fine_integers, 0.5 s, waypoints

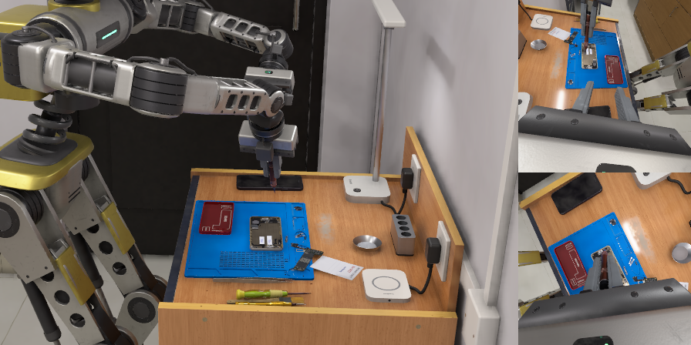R 454 26 137, 1 45 -89, 100 -1 0, 11. L 380 231 185, 0 -80 -60, -100 0 0, 40. Base. Camera 797 -1607 825, -20 90 -38, 97 23 3
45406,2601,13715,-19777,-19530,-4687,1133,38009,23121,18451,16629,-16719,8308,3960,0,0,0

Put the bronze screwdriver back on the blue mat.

41624,407,15794,-16534,-16517,-8435,0,39072,15201,19081,16624,-16723,8286,3960,-1,0,0
